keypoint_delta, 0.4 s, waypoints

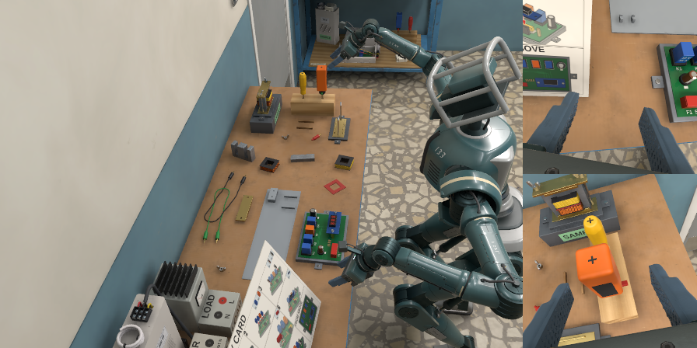R 179 1113 1894, -71 69 13, 21 3 98, 75. L 90 1224 895, -57 77 28, 44 0 90, 60. Base. Camera 1357, -7 67 74, 99 11 0

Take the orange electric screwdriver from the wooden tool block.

R489490491500500500498498500 L500500500 B500500500
